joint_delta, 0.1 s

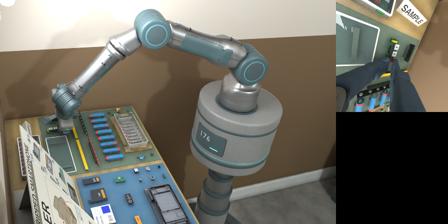R joints 27 65 75 -48 49 -150, 568 -431 31, -21 -52 -83, -30 -77 56, 7. Torso joints 284. Base. Camera 1198 658 958, -63 -55 -55, -71 69 13

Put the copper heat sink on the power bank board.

R500501501498498503501 B500500500
